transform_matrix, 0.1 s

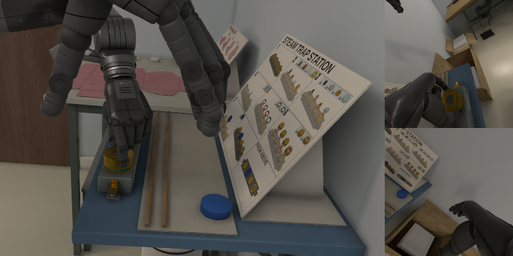R 473 -340 282, 0 0 -100, 100 0 0, 96, tips 15 -12 123, 21 106 124, 4 106 125, -13 107 122, -28 104 102. L 447 -22 60, 2 0 -100, -30 95 0, 29, tips 16 -17 124, 14 -78 125, 6 -45 63, -10 -43 56, -22 -42 51. Base. Camera 479 -603 386, 15 90 -41, 99 -12 11
right matrix: 0.000 1.000 -0.002 0.473 1.000 0.000 0.001 -0.340 0.001 -0.002 -1.000 0.282; gripper: 0.096; thumb: 0.015 -0.012 0.123; index: 0.021 0.106 0.124; middle: 0.004 0.106 0.125; ring: -0.013 0.107 0.122; little: -0.028 0.104 0.102
left matrix: -0.953 -0.302 0.016 0.447 -0.302 0.953 0.003 -0.022 -0.016 -0.001 -1.000 0.060; gripper: 0.029; thumb: 0.016 -0.017 0.124; index: 0.014 -0.078 0.125; middle: 0.006 -0.045 0.063; ring: -0.010 -0.043 0.056; little: -0.022 -0.042 0.051
base: 0.000 0.000 0.000

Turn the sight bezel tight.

right matrix: 0.000 1.000 -0.001 0.473 1.000 0.000 0.001 -0.340 0.001 -0.001 -1.000 0.282
left matrix: -0.951 -0.310 0.006 0.446 -0.310 0.951 0.003 -0.022 -0.007 0.001 -1.000 0.060; gripper: 0.014; thumb: 0.013 -0.036 0.120; index: 0.017 -0.058 0.121; ring: -0.011 -0.043 0.055; little: -0.021 -0.041 0.052
